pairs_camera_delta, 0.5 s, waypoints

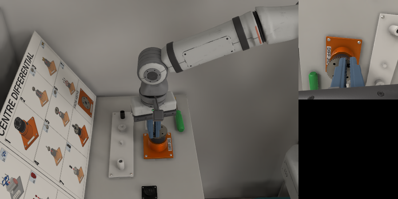R 12 91 990, 2 76 65, -98 16 -15, 6. Base. Camera 794, -2 -76 -65

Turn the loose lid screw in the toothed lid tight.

position x=-6 y=-1 z=+2 rotation rx=+0.7 ry=+41.2 rz=+35.9 grip=-6 | base forward=+0 left=+0 turn_left=+0.0
